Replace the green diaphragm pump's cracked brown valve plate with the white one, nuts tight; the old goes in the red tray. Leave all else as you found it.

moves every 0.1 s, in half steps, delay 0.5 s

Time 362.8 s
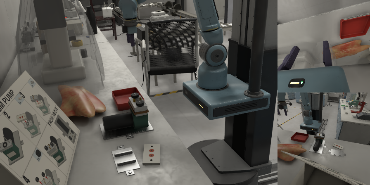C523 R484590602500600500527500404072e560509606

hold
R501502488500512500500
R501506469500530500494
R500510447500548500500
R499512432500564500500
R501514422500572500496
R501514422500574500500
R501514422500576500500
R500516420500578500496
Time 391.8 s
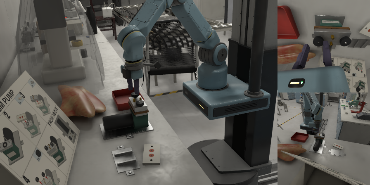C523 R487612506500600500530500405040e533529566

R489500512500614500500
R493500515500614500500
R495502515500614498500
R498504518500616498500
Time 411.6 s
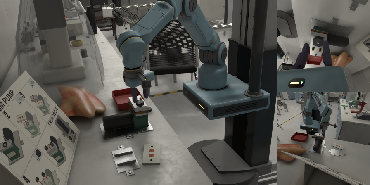C523 R488613489500600500412500453040e540538548

R509506514502610500500
R508508510500588500500e520496492
R506508508500560500500
R505510505500544500500
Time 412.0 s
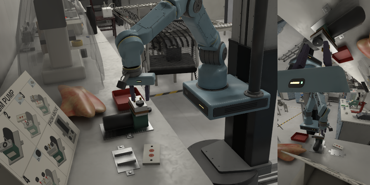C523 R487613493500600500406500534040e545537546

R508512502500542500500
R507512504500542500500e529514474
R505510503500534500500e538522461
R504504499500518500500e525516473
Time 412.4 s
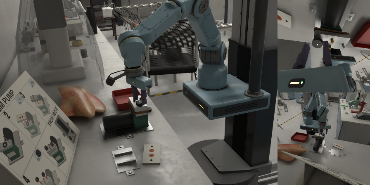C523 R489614495500600500450500587040e549537543

hold
hold
R500502500
R500502498
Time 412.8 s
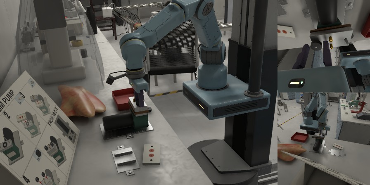C523 R490617496500600500474500597040e555539538

R501500494500498500500
R502500492500498500460e506508491
hold
hold
hold
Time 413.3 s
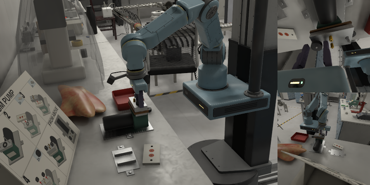C523 R490617496500600500477500597040e556540537

hold
hold
R498500498500482500500
R495498497500438500500
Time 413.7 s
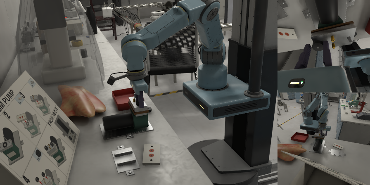C523 R490617495500600500476500597029e557541536

R491498494500402500500
R492498492500390500500
R492498488498388500500
R495498487498388500500
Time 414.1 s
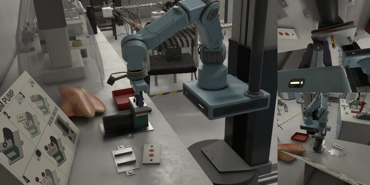C523 R490617495500600500474500597028e556541536

R497498487498388500500
R501498486498390500500
R503498486498388500500
R507498487498388500500
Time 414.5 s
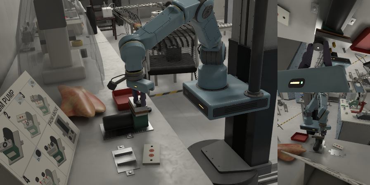C523 R488617493500600501417500556028e549540540

R509498490498388500500
R510496490498388498500
R512496492498388498500
R513496495498388500500
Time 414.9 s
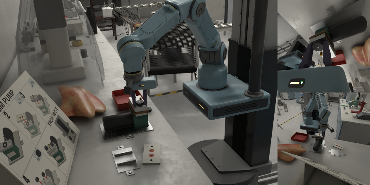C523 R488617490500600501403500476028e544539544

R515496497498388500500
R514496501498390500500
R514496503498388498500
R513496505498388498500
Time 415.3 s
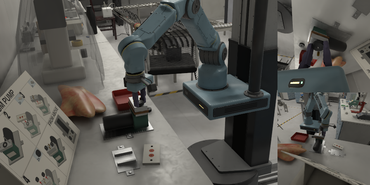C523 R490617488500600501454500411028e540539547

R510496509498388500500
R508496510498388500500
R506496512498388500500
R504496511498390500500
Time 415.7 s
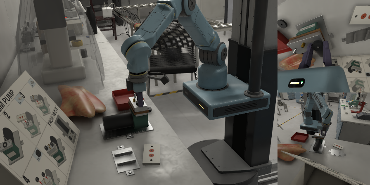C523 R492617488500600500536501407028e536537552

R502496511498392498500
R499496512498394498500
R497496512498392498500
R494496509498392498500
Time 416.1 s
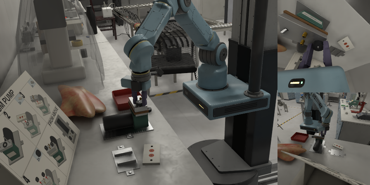C523 R494617490500600500593500464028e532536557

R492496506500394498500
R491496504500396500500
R491496504498396498500
R489496502498398498500
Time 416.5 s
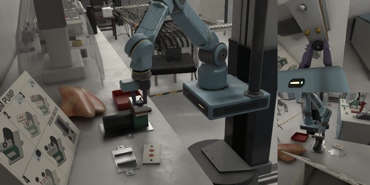C523 R494617493500600500585500553028e527536562

R490496498500398498500
R491496496500398500500
R491496494500398498500e469524511
R493496494500416498500e464528514
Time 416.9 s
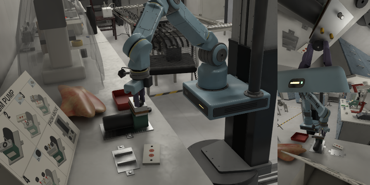C523 R492617495500600500532500595028e522538566

R499496496498458498500e477518509
R500496498498490498500
hold
hold
